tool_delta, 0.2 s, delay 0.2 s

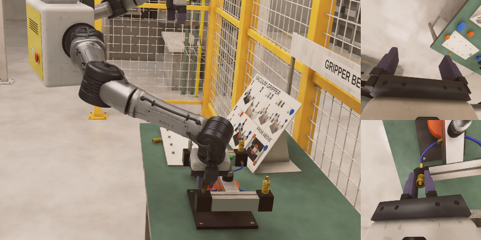R 100 573 1122, -5 90 43, 99 0 12, 18. L -2 311 2216, 0 100 0, 45 0 -89, 94. Camera 740, 2 34 94, 100 -6 0

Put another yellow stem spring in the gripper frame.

R498500502500500500482 L500501500
